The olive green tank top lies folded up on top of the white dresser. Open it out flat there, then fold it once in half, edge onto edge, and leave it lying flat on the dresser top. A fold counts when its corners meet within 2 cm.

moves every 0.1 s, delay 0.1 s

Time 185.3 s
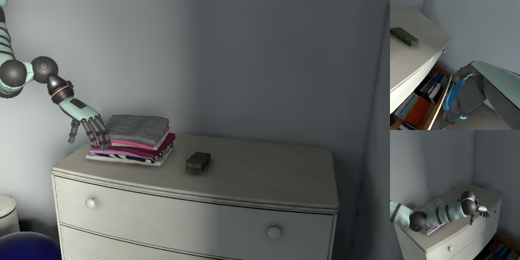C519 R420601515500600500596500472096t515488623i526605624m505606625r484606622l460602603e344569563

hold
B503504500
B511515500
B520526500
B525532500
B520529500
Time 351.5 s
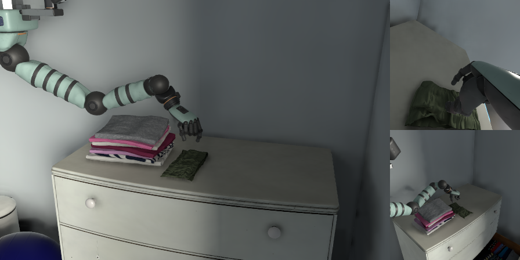C519 R495628595508600499583493444025t515518624i523574625m505543574r489540566l473538560e399604633

R491505465502498496500t500505500i500497500
R488506461502498496500t500508500i499493500
R491504470502498497500t500511500i499490500
R493504474502498497500t500510500i499490500
R493504475502498497500t501505499i500496499m500500499
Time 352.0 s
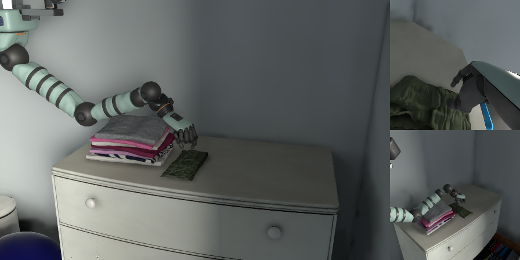C519 R491630579513599502584490447012t515528624i522566625m505543574r489540566l473538560e391612621

R492506477502498498500t500499500i500501500m500501500
R492507478502497498500t500501500i500499500m500500501
R492509477503496498500t500503499i500496499m500499500
R490514473504495498500t500499500i500501500m500499500
R489519472505494498500t500501500i500500501
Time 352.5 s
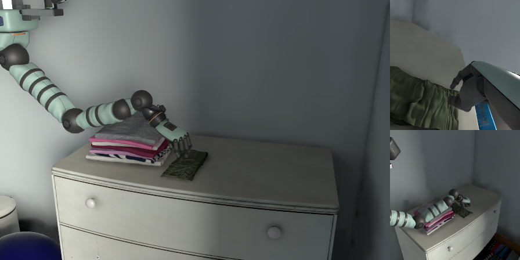C519 R487634566517598506586489451005t515532624i522561624m505543574r489540566l473538560e383615607

R491521477505495499500t500503500i500498500
R494521486503497499500t501513496i499488496m500500497r500500497l500500498
R498521494t500500501i500499500m500501500r500500499l500501500
R499521498t500497501r500500501l500500501
R501511500t499493502r500500502l500500501
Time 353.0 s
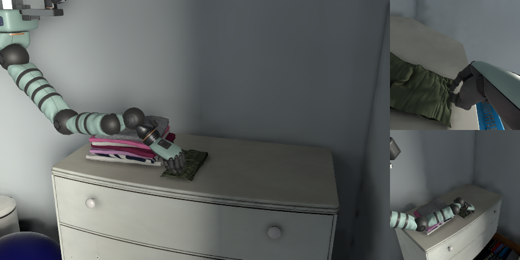C519 R483646558517598513589490456000t515537623i521558624m505543573r489540565l473538559e379613597

R502503500499500498500t499495501i500503501
R502501500499501498500t499493500i500505500
R501501500499501498500t499496500i500502500
R502502499t500493500i501504500
R501501499499500499500i500502500
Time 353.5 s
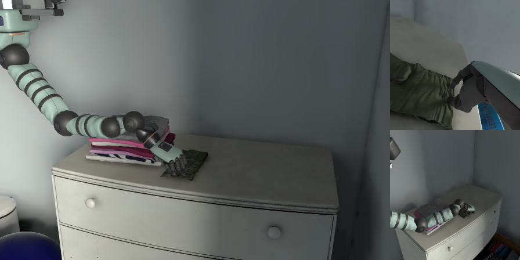C519 R484647557521597511588486455009t515530624i522564625m505544574r489540566l473538560e378614598

R502501499t500491501i501505500
R502502500500501501500t499494501i500502500
R502501499t499490501i500505500
R502502500501500501500i500502500
R502502499501500501500t499489500i500505500
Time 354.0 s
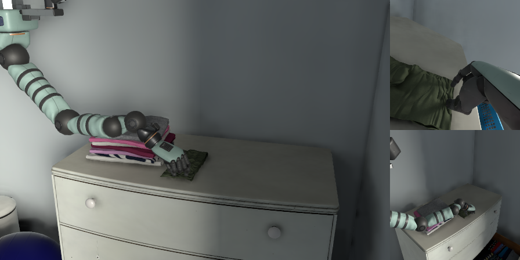C519 R486647556520597511588487455018t515524624i522569625m505544574r489540566l473538560e379613598

R502502499500501501500t499492500i500502500
R501502499500501501500t499490500i500505500
R501502500500500501500t499490500i500505500
Rt499490500
R499499500
